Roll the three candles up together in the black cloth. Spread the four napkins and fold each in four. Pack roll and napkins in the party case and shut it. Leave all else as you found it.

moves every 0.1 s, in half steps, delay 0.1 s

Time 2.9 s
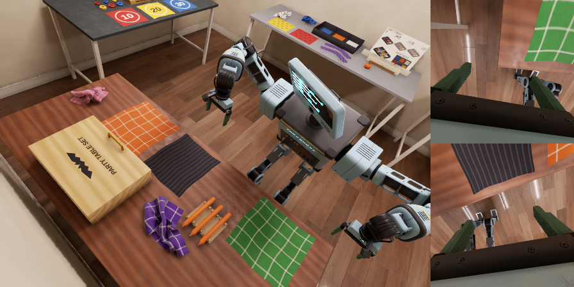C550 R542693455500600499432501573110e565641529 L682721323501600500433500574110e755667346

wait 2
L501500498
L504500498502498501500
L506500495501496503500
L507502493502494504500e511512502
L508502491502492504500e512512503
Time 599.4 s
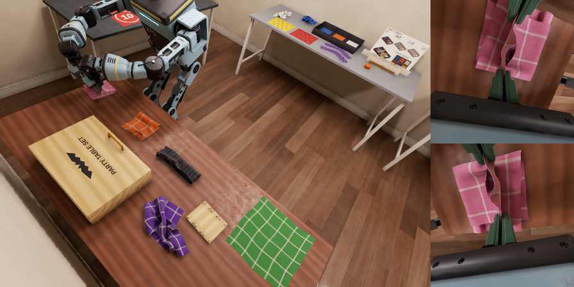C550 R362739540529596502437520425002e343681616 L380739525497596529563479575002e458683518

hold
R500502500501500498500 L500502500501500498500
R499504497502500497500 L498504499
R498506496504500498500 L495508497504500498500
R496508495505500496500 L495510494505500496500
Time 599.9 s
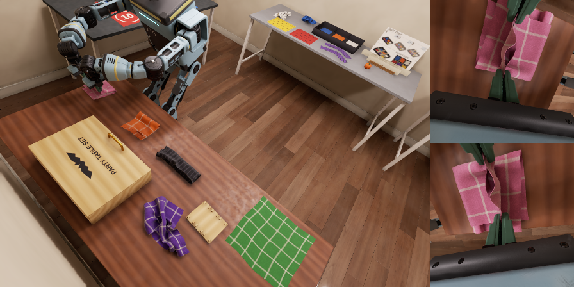C550 R362739540530595503437522425002e343682616 L379739525498596529563478574002e457683519

R493512493506500495500 L495512494506500495500
R491514492506500495500 L493512493506500495500
R493514493508502496500 L492514494506500495500
R495514494508502496500 L493514493506500495500
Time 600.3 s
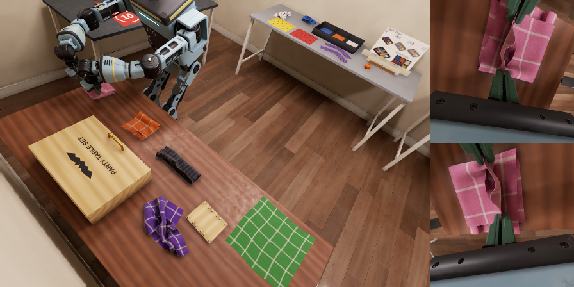C550 R360742538534594507438528427002e347682612 L378742523502594534562472573002e453683522

R495514494506500495500 L495514494506500495500
R495510494505500496500 L496512495505500496500
R497508498504500498500 L497508498504500498500
R498504499 L498504499502500497500
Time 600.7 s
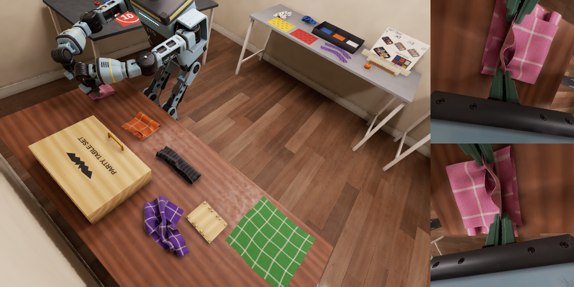C550 R359745537537592512439534429002e353682606 L377745522505592538561467572002e447683527

L500502500501500498500
hold
R500500500501500498500
hold
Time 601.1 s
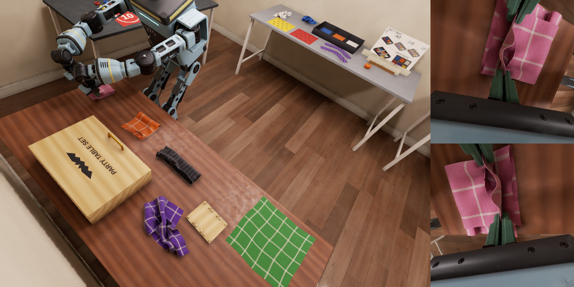C550 R359745537538592512439535429002e355682605 L377745522506592539561466572002e445683528

hold
R500500500500500500521 L500500500500500500522
L498500499
R498500499
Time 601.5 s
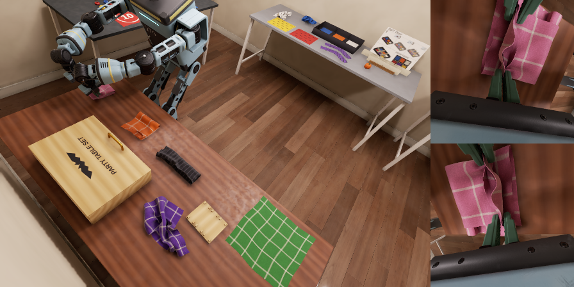C550 R359745537538592512439535429016e355682605 L377745522506592539561466572011e445683528

hold
hold
R499500497 L498500499
R498500496 L498500496
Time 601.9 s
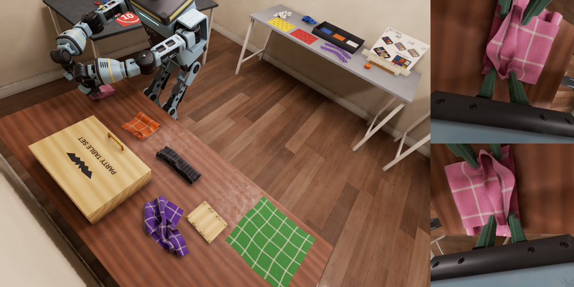C550 R359745537538592512439535429023e356682604 L377745522506592539561466572024e445683528

R496500495 L496500495
R493500496499498502500 L496500495
R496498495 L496500495
R496498495 L496500495
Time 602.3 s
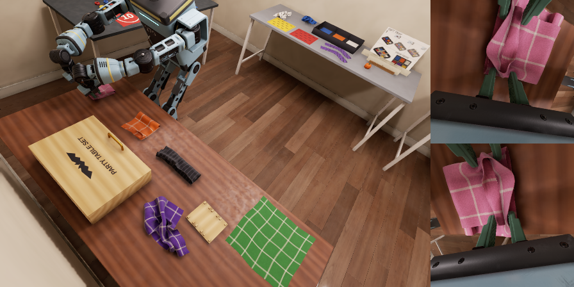C550 R358745536538592512440534428023e358682603 L376745521506592539561466572024e443682530

R496500495 L495500497
R495500497 L495500497
R497500498 L498500496
hold
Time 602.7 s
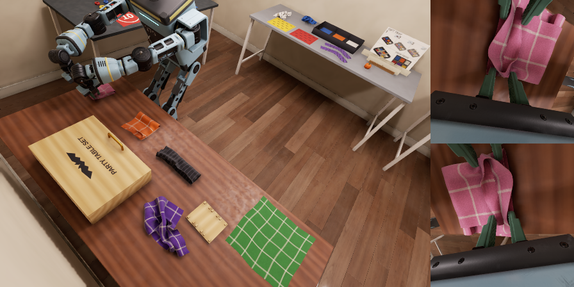C550 R357745535538592512440534428023e360681601 L375745520506592539561466571024e440681532

hold
hold
R498500496499500502500 L497498498
R495498494 L495498494497498501500
R492496490498500503500 L491496492496498502500
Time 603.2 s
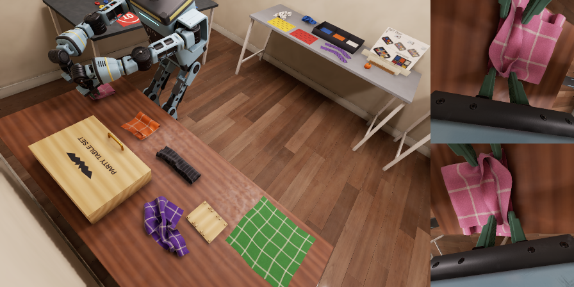C550 R357745534537592512439534428023e363680599 L375745520506592539561466572024e439681534

R490494486495500504500 L490496486495500504500
R488492485494500505500 L488492485494500505500
R486490485493500507500 L486490485494500505500
R487488484493500507500 L488486485491500506500
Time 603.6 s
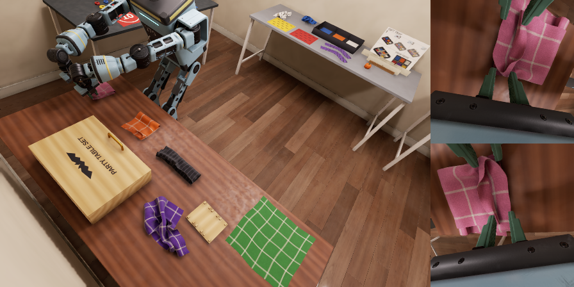C550 R355744532534594509438529427023e365678597 L372743517502594535561471573024e437678535

R491484489491500506500 L490482490491500506500
R497480493491500506500 L496480492493500507500
R499478502493500507500 L497476498493500507500
R502478501493500507500e453490533 L501474503491500506500e540492462
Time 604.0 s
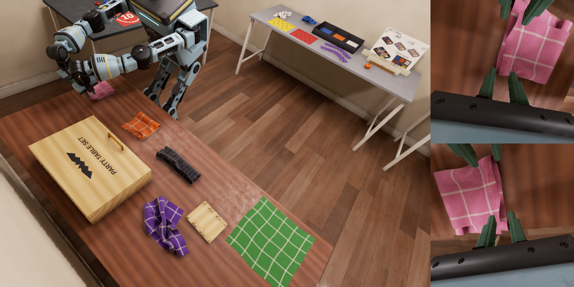C550 R353740530529596503437521425023e355678603 L370740515498596530563478575024e443678529

R503478502491500506500 L505476503493500507500e537490463
R504476505492500504500 L505478503493500507500
R505476506492500504500 L504476505493500507500
R505478506494500505500 L503476507494500505500
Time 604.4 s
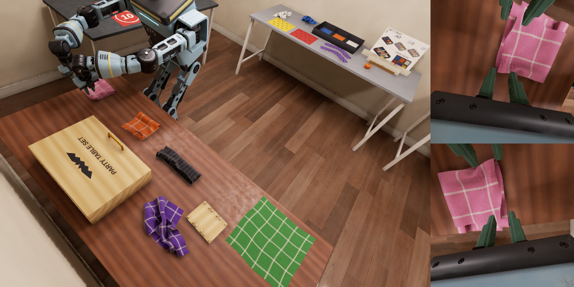C550 R354734530524597497436513424023e347675610 L371734515493597523564487576024e450676522

R504478505494500505500 L505476506494500505500
R505478503494500505500 L504478505494500505500
R502482504495500504500 L503482502495500504500
R503488502496500502500 L502488504498500503500
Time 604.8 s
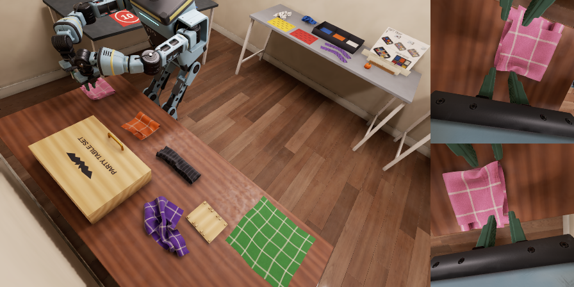C550 R354730531520598493435508424023e344674613 L372730516489598519564492577024e454675519

R502494501 L502494501499500502500
R502496501
R500498500
L500500500
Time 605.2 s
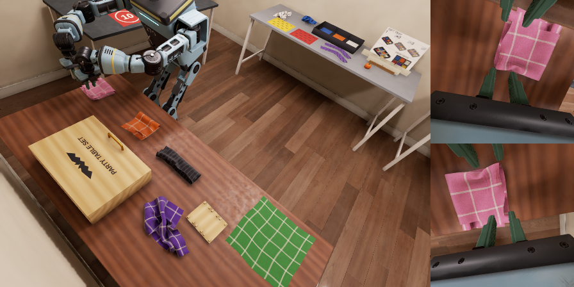C550 R355728532519598491435505424023e342673614 L372728517488598517564494577024e455675518

hold
R502500501500500500520 L500500500500500500520
R505500506 L499498502
R511498512501500503500 L497496505498500499500
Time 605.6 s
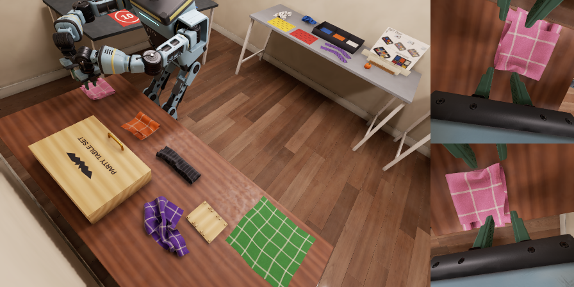C550 R355728532519598491435505424038e342673614 L372728517488598517564494577039e455675518

R521494522 L492494509497500498500
R529490532502500504500 L489492509497500498500
R540490541504500505500e478490529 L488490511495500497500
R546488546504500505500 L485488514493500496500
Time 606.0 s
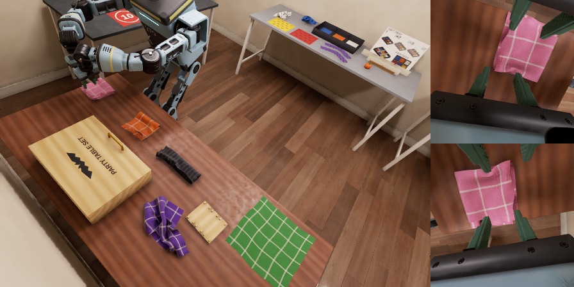C550 R361726539516598492435504424043e338672619 L370726519490598515564495577044e452673519

R548486550504500505500 L483486518493500496500
R549484553504500505500 L483486515495500497500
R550486551504500505500 L483488515495502497500
R548486550504498505500 L484488516493502496500
